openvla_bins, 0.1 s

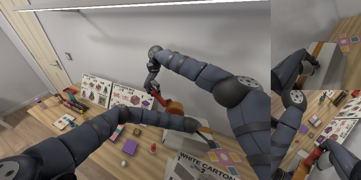R 122 26 522, 56 80 23, -74 35 58, 16, tips 13 31 124, 17 61 125, 2 62 125, -12 54 122, -27 57 109. L 351 266 567, 9 74 67, -83 43 -36, 0, tips 14 -49 121, 22 -47 124, 5 -49 124, -13 -51 122, -28 -53 110. Base. Camera 1568, 0 -78 -63

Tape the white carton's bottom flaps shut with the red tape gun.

125 125 128 128 128 128 3 128 128 128 128 128 128 128 128 128 128 128 128 128 128 128 128 128 128 128 128 128 0 128 128 128 128 128 128 128 128 128 128 128 128 128 128 128 128 128 128
